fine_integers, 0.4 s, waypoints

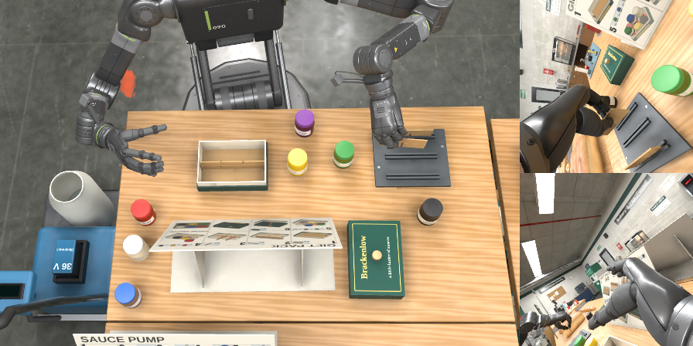R 481 -222 250, 10 99 4, 91 -11 41, 96, tips 15 -12 123, 21 106 124, 4 106 125, -13 107 122, -28 104 102. L 520 346 142, 19 44 -88, -95 30 -6, 0, tips 15 -40 124, 23 -53 125, 6 -53 125, -10 -40 60, -21 -40 54. Base. Camera 1119 -21 1530, -38 1 -93, 16 99 -5
48069,-22243,25020,-10375,-14443,-16069,9600,1496,-1204,12306,2111,10565,12424,396,10633,12532,-1254,10669,12162,-2814,10437,10222,51984,34626,14186,-16107,21538,3368,0,1493,-3981,12378,2312,-5302,12529,610,-5327,12485,-972,-3996,6023,-2082,-3969,5400,0,0,0

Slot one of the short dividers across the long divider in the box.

48068,-22291,24924,-10368,-14446,-16076,9600,1492,-1200,12307,2112,10562,12425,393,10631,12533,-1256,10666,12164,-2815,10434,10224,52388,24436,15186,-13049,23295,2569,0,1616,-5315,11874,2169,-4620,12272,618,-4753,12243,-972,-4096,5722,-2082,-3969,5200,57,-16,-2
